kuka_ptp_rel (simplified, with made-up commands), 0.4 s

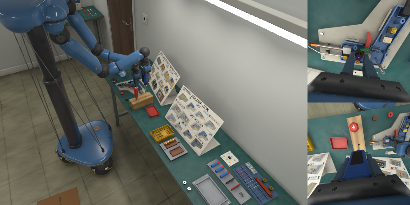R joints -12 28 84 0 -112 -11, 580 -105 258, 0 0 -100, -40 91 0, 46. L joints -14 19 60 0 -79 34, 525 104 49, 0 0 -100, -34 94 0, 26. Torso joints 836. Base. Camera 403 -1487 1289, 13 72 -68, 99 -17 1

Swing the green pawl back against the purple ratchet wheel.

R: PTP_REL {A1 0.00, A2 0.03, A3 -0.07, A4 0.00, A5 0.03, A6 0.00}
R: GRIP(36.2)
L: PTP_REL {A1 0.08, A2 -1.80, A3 5.00, A4 -0.01, A5 -3.19, A6 -13.78}
L: GRIP(19.6)
